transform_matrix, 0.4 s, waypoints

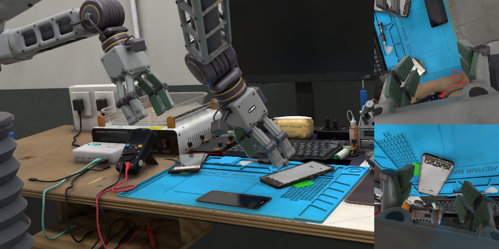R 610 -390 823, 45 -17 -87, 37 93 1, 84. L 503 -174 921, 5 -43 -90, -99 -12 0, 80. Camera -244 -973 1112, 71 67 -21, 66 -74 -11
right matrix: -0.810 0.373 0.453 0.610 0.332 0.928 -0.172 -0.390 -0.484 0.011 -0.875 0.823; gripper: 0.084
left matrix: 0.110 -0.993 0.051 0.503 -0.894 -0.122 -0.430 -0.174 0.433 0.002 -0.901 0.921; gripper: 0.080

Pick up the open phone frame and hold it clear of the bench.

right matrix: -0.782 0.374 0.499 0.627 0.329 0.927 -0.179 -0.402 -0.529 0.024 -0.848 0.779
left matrix: 0.110 -0.993 0.051 0.503 -0.895 -0.121 -0.430 -0.174 0.433 0.002 -0.901 0.921
